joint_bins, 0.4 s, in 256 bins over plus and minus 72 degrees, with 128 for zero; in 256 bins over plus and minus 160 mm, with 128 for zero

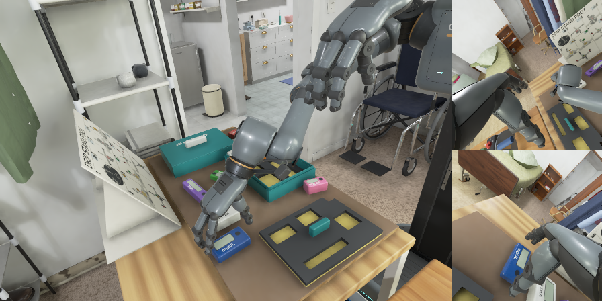R joints 63 26 -57 53 42 -54 41, 788 -132 882, 1 0 -100, 100 3 1, 96, tips 17 -12 122, 29 104 124, 6 105 125, -13 40 66. L joints 104 47 -70 80 -102 83 -124, 607 -9 1187, 0 0 -100, -100 0 0, 96, tips 17 13 122, 29 -106 123, 6 -107 125, -18 -107 121. Torso joints 648. Camera 953 249 1330, -39 -77 -50, -85 51 -13

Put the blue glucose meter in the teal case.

127 124 127 122 127 133 127 255 128 128 128 128 128 128 128 128 128 128 128 128 128 128 128 128 128 128 128 255 128 128 128 128 128 128 128 128 128 128 128 128 128
